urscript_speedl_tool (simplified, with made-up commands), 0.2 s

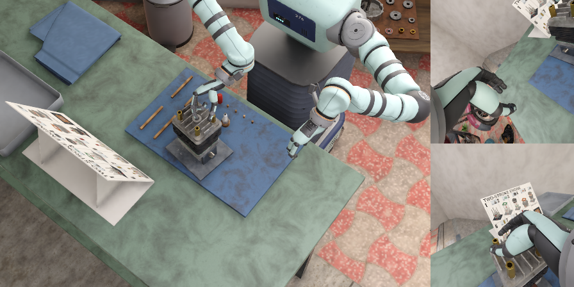R -60 1446 888, -7 59 -81, -100 -1 8, 13, tips 12 21 105, 13 58 105, 5 36 62. L 207 1433 777, 0 100 -1, 74 0 67, 34, tips 13 -16 104, 17 -63 105, 4 -63 105. Base. Camera 1719, -2 87 48, 100 2 0

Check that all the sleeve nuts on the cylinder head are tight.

right: speedl(in_tool([-0.042, -0.058, -0.058, 0.59, 0.02, -0.44]), a=5)
right: rq_move(213)
right: set_thumb([0.000, 0.000, 0.000])
right: set_index([0.000, 0.000, 0.000])
right: set_middle([0.000, 0.000, 0.000])
left: speedl(in_tool([0.000, 0.000, 0.000, 0.00, 0.00, 0.00]), a=5)
left: rq_move(147)
left: set_thumb([0.000, 0.000, 0.000])
left: set_index([0.000, 0.000, 0.000])
left: set_middle([0.000, 0.000, 0.000])
set_base([0.000, 0.000, 0.00])
